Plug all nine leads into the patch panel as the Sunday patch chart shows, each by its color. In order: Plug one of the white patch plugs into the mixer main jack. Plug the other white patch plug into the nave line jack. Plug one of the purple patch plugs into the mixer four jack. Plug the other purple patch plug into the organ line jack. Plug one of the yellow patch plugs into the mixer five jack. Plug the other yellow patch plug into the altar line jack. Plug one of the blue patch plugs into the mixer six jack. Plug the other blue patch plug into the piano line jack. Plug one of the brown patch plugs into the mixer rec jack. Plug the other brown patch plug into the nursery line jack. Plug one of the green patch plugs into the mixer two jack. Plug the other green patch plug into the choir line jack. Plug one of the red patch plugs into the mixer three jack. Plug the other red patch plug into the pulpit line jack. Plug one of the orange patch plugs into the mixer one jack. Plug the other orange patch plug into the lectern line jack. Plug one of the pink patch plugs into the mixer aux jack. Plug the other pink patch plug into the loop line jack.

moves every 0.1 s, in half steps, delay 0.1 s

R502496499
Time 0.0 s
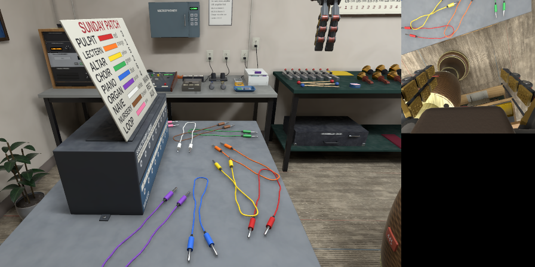C525 R587527452500600501529499596132e650433372

B500498502
B500492507
B500483515
B499475523
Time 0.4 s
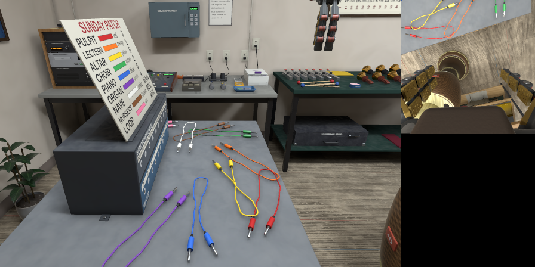C525 R586527452500600501527499596132e651433375

R505500506 B499467530
B500460536
B500453542
B500448547
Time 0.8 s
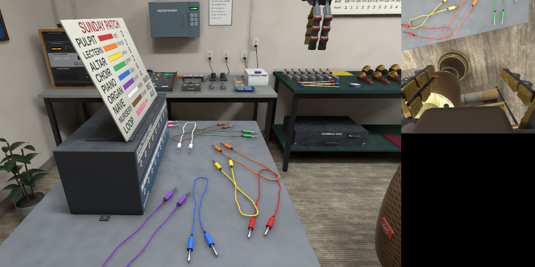C525 R581527460500600501517499599132e654433389

B501443551
B501440554
B501438556
B501437557
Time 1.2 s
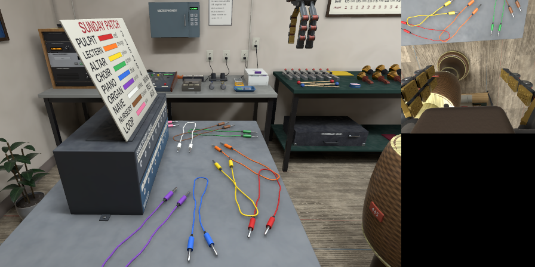C525 R572527470500600501501499600132e655433410

B501438556
B501440555
B500442552
B500446548
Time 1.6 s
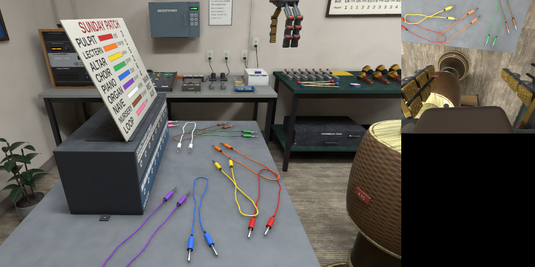C525 R561527478500600501485499599132e653433432

B500451544
B500457539
B500464532
B500472525
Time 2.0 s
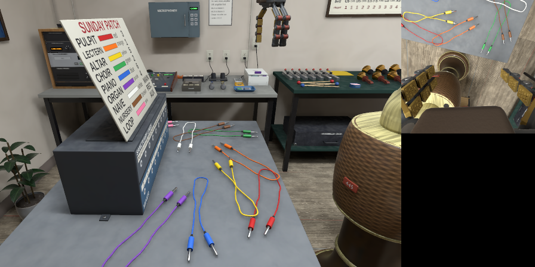C525 R553527483500600501474499597132e649433448

B500481518
B500489510
hold
hold
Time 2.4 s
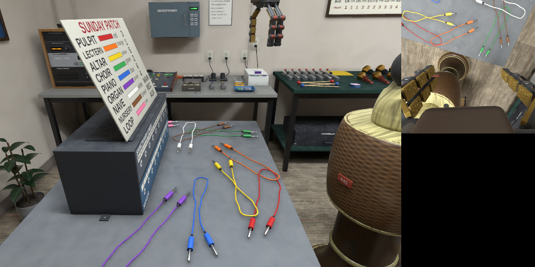C525 R551527484500600501470499596132e648433453

hold
hold
hold
R503500500
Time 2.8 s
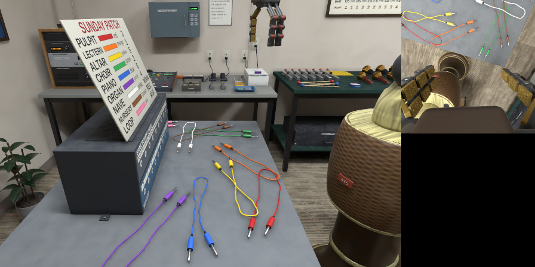C525 R551527484500600501470499596132e648433453

R504510499e496514501
R503528498e496532501
R503544498e496544501
R502552499e494546502
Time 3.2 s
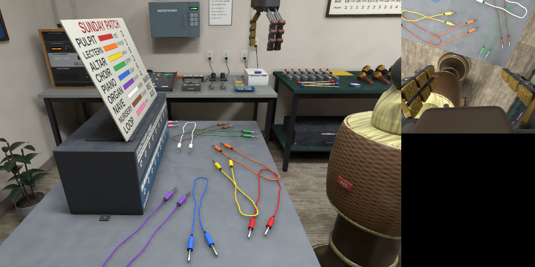C525 R551533484500600501471499596132e647439453

R503548500e494544502
R504540499e496542501
R504534499e497542500
R504536499e497542500
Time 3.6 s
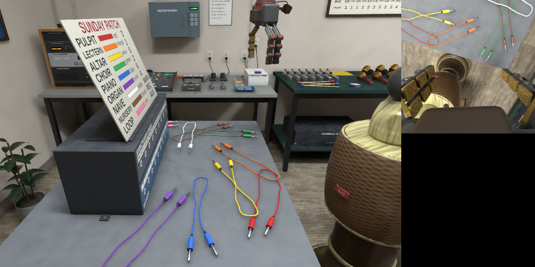C525 R551543484500600501470499596132e647448453

R503536500e496542501
R502526499e497540500
R502510499e497526500
hold
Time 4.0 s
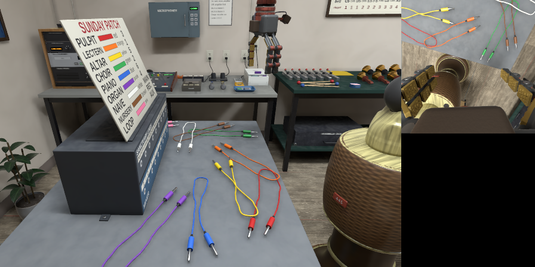C525 R551549484500600501470499596132e648455453

hold
hold
hold
R483516501500490503460
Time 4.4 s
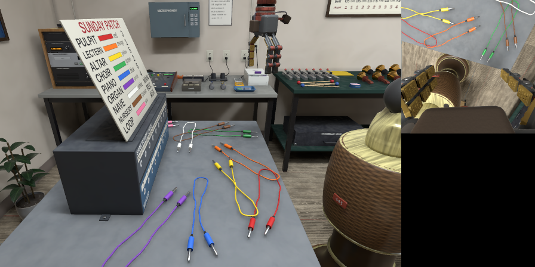C525 R551549484500600501471499596132e648455453

R464534503500478503460
R444552503498468504460
R432560505497464505500
R430566504498462507500
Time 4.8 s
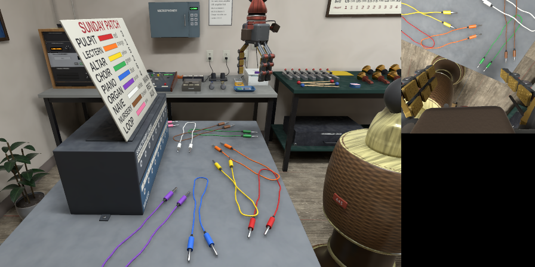C525 R539559484498600499451500587126e636458456

R431566506496460508460
R430564504496460508460
R431564506496460508460
R430566504496460508460
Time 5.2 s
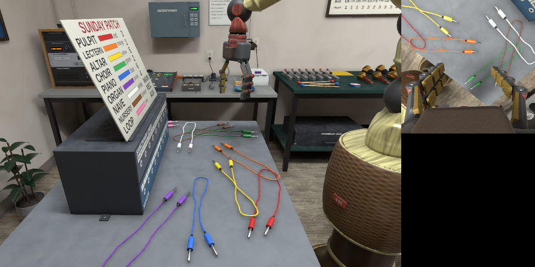C525 R524573485496600495428500569091e620465461

R430566504495460507460
R427564504495460507460
R427564504495460507460
R428564506495460507468
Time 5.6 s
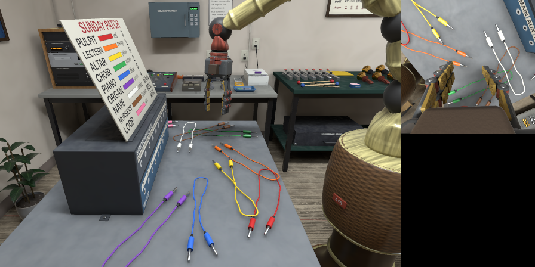C525 R508588486496599490411501545054e602475466

R428564506495460504500
R430564504495460504500
R431562503494462505500
R444550503495468504500
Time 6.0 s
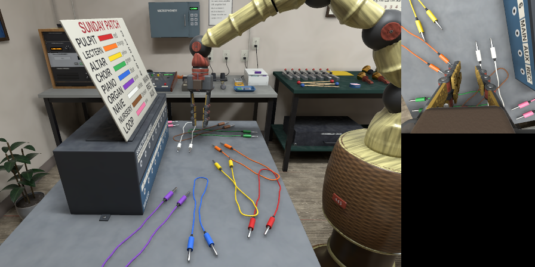C525 R492602487498599484402501518031e586490471

R458536502498476504500
R479516499498486504500
hold
hold
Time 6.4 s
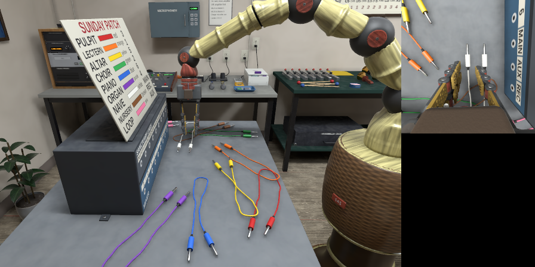C525 R486608488499598483400501506031e580497472

hold
hold
hold
R502494499
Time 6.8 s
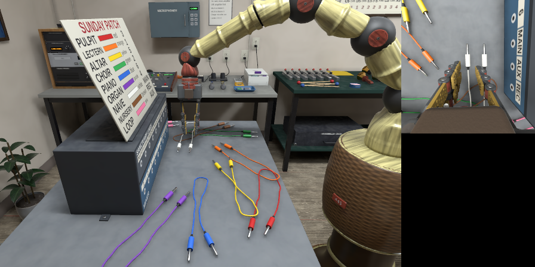C525 R486608488499598483400500506031e580497472

hold
hold
hold
R503516498
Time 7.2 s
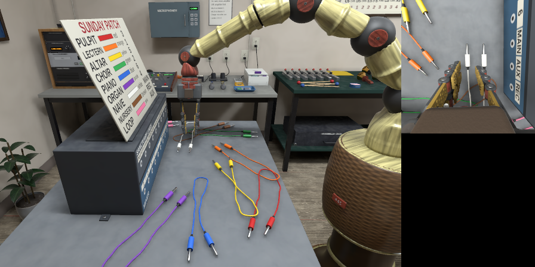C525 R486607488499598483400500506031e580497472

R503536495500502500500
R505550493
R503546495501502502500
R505538496
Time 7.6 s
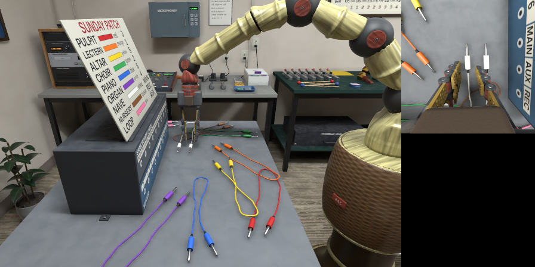C525 R486617487499598483400500507031e577500473

R503526498
R502514499
R502502499
hold
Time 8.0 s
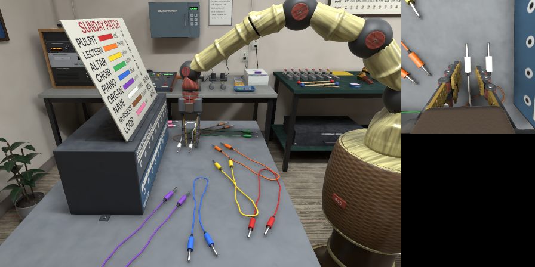C525 R487621487499599483400500508031e576502473

R502500499500500500468
hold
hold
hold
hold
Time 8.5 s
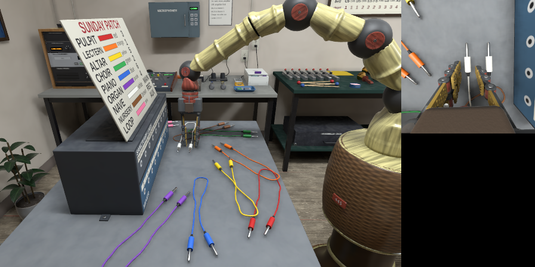C525 R486621487499599483400500508032e576502473

hold
R502500499
hold
hold
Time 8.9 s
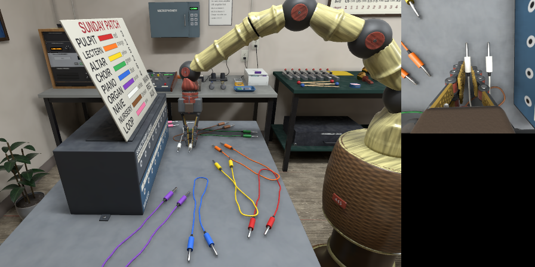C525 R486621487499599483400500508013e576502473

hold
hold
hold
R504472499500506500500
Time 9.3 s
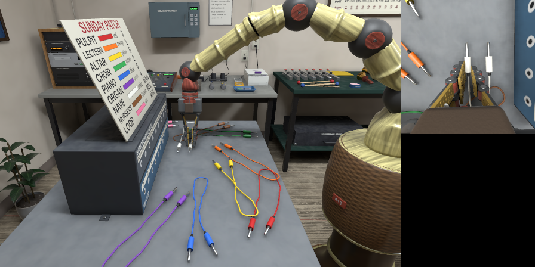C525 R486621487499599483400500508012e576502473

R504448499500514500500
R503442498501536502500
R505460496500558500500
R505474496500570500500
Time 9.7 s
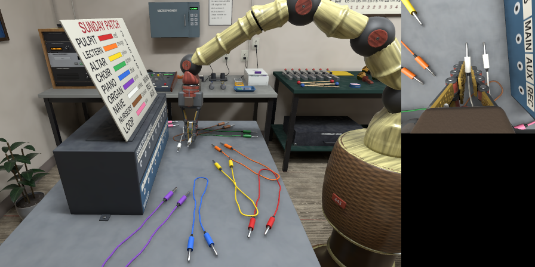C525 R487613487495599484404499526012e581496472

R505478496499572498500
R505478491499570498500
R507478487500570500500
R509480483502572499500
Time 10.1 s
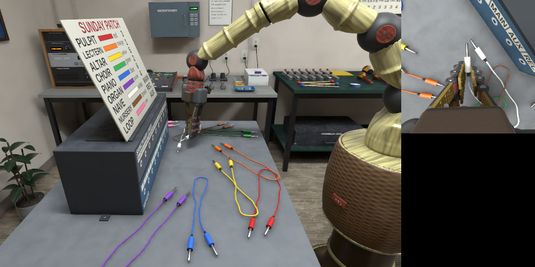C525 R487609486488598487429500571012e586490469

R511484476502572499500
R512488467500572500500
R509494463500570500500
R487500464500562500500
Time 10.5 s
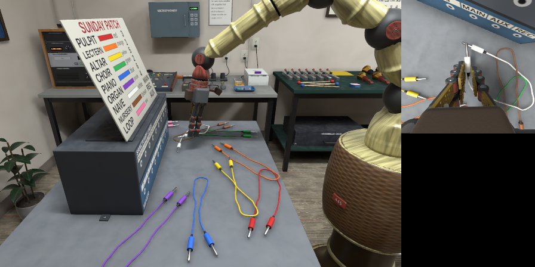C525 R489607480483598496475500597012e590485463

R465510472500548500500
R450514485500528500500
R451514495
R472504499
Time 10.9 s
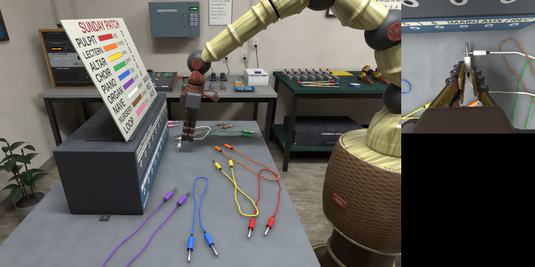C525 R481610475483599501504500600012e583491460

hold
hold
hold
R502498499500502500500
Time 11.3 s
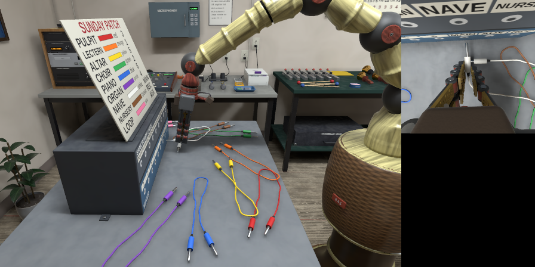C525 R479610475482598501504500600012e583491460

hold
R500498497
R499496493503500500500
R495496491
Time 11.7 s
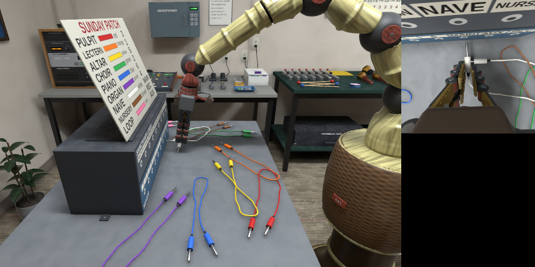C525 R478610475482598501505500600012e582492460

R495496494
R492498499
R487496500
R484496500
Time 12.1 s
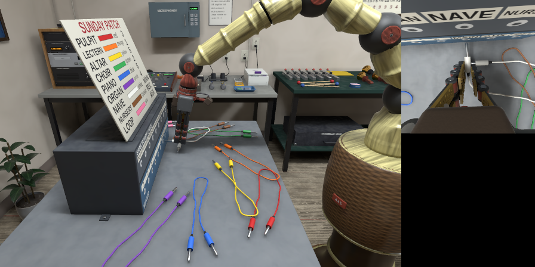C525 R476611474483598502505499600012e581493460

R479494499
R473494501
R470498501
R468498502
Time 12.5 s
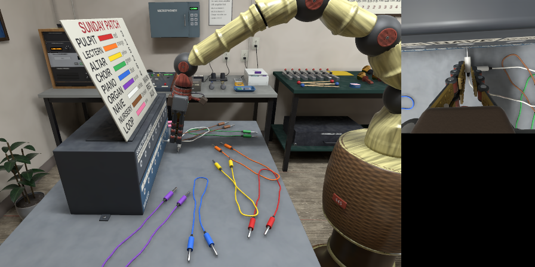C525 R472610474483599502504499600012e577497460

R464496503
R458498502
R464498503
R477498503501502507500
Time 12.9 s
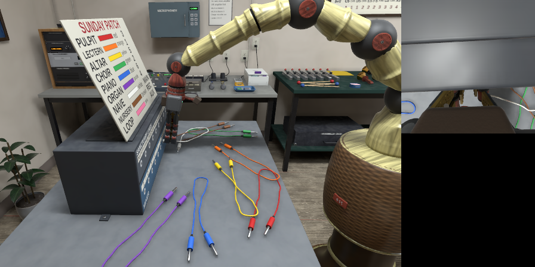C525 R468610474486599502504499600012e573502460

R486498501
R491498502
R497496502
R498496501
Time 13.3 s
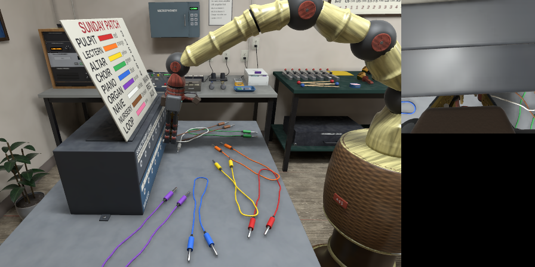C525 R468610474485599502504499600012e574501460

hold
hold
R498496501501502504510
R498496501501502504506
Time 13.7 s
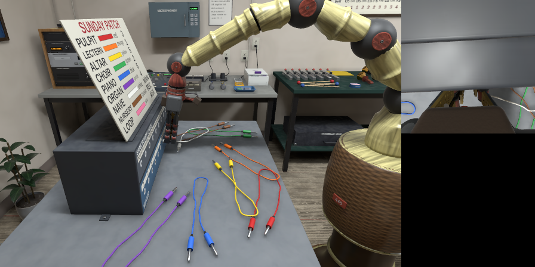C525 R468610474484599502504499600012e575500460

hold
hold
hold
hold
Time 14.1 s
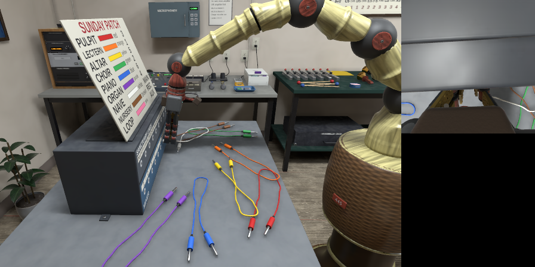C525 R467610475483598502505499600019e575499460

R509482498
R513460497
R530452499500488500513
R557462504500468500500
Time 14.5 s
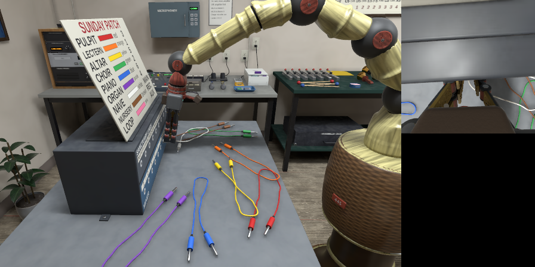C525 R469606475482598502504499600018e579495460

R574480510500450500500
R578492515499440498500
R571502516499434498500
R557506514499432498500
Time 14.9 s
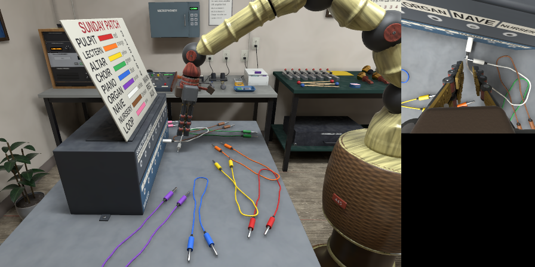C525 R484603477483598495468499595026e588486463

R540504515499432498500
R524504517499432498500
R506506521500432500500
R488506520500432500500
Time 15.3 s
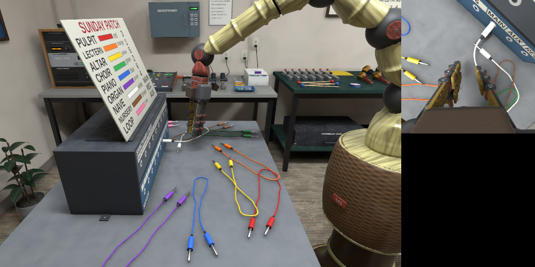C525 R490605481488598487426500567031e588488467

R468504520500434500500
R448506521500434500500
R439504520500440500500
R444504516500452500500
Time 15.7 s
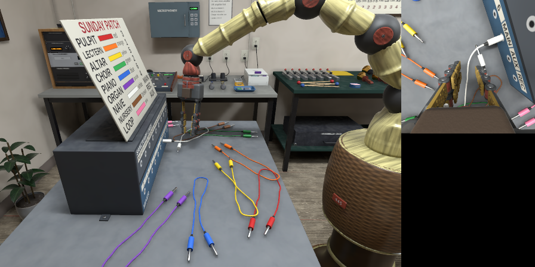C525 R482606486496598483403500525031e577500472

R465500510501470502500
R487496503
hold
hold
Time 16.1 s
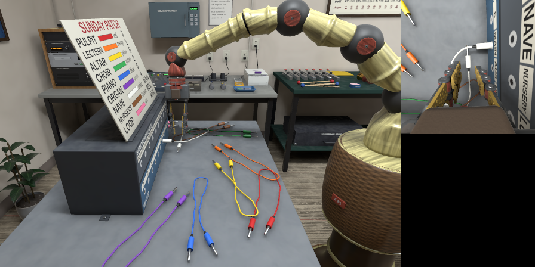C525 R475607488500599483400501507031e572506473

hold
hold
R500518500500498500500
R502538499
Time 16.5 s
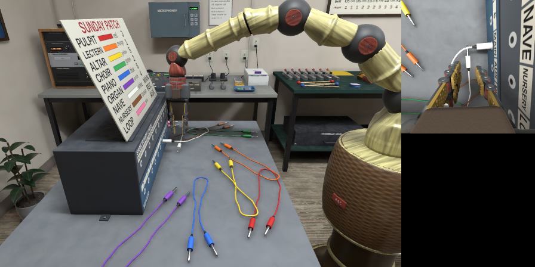C525 R475607488499599483400500507031e572506473

R502552499498498501500
R500548497
R503540500
R504530499
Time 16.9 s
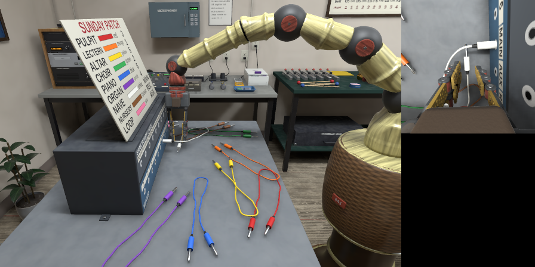C525 R474618488499598482400500506031e569512474

R504514499
R503504498
hold
R503504498500498500468
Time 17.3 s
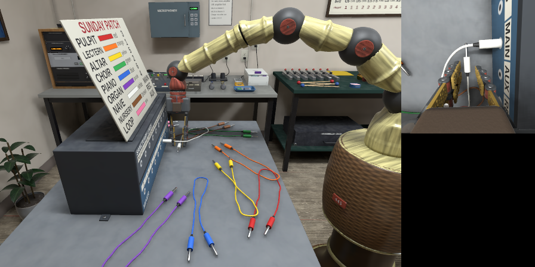C525 R474621488499598483400500506032e569513474

hold
hold
hold
hold
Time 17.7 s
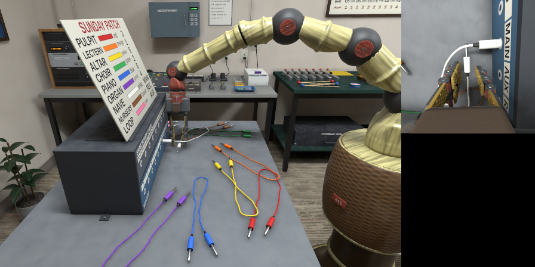C525 R474621488499599483400500505030e569513474

hold
R499504498
hold
hold
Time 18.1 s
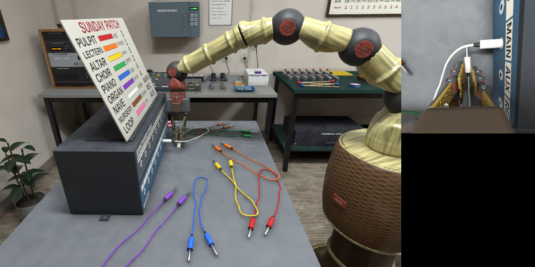C525 R474621488500599483400500505013e569513474

hold
hold
hold
hold
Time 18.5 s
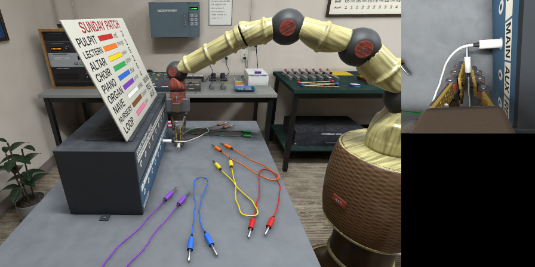C525 R474621488499599483400500505012e569513474

R505500519
R506494536
R507472538
R506444523501502502500
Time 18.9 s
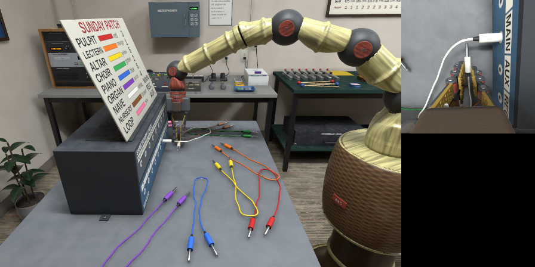C525 R475621493499598482400500505012e569513477

R513418507501508502500
R526412497502518499500
R548416493502538499500
R567426491499556498500
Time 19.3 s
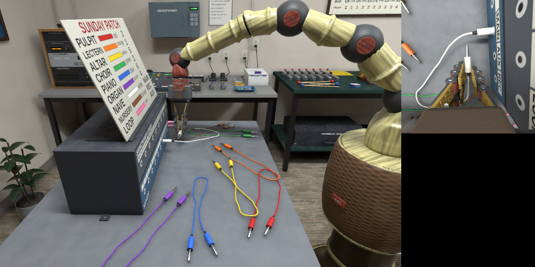C525 R478605494497599483401499515012e578500475

R569436484499568498500
R556442477499572498500
R535454467500572497500
R522462463500572497500
